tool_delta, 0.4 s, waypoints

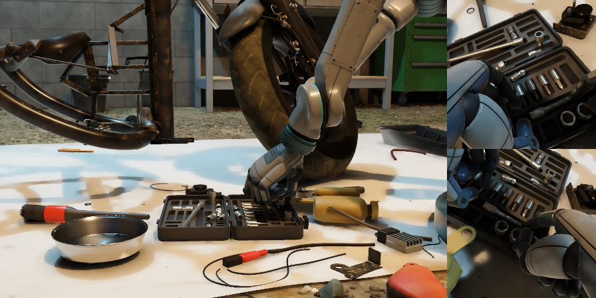R 152 263 1021, 24 94 -25, -97 25 -3, 0, tips 32 78 94, 29 111 115, 5 29 74, -8 26 69, -19 28 64. L 97 254 927, 20 91 36, 97 -22 3, 2, tips 18 -33 104, 18 -63 104, 6 -36 87, -9 -31 78, -18 -33 71. Camera 294, 0 16 99, 100 0 0

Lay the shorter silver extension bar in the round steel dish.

R500498505503500500500t500500501i497500501m500500500r500500500l501500500 L523494520500500499501t500500500i500500500m500500500r500500499l500500500
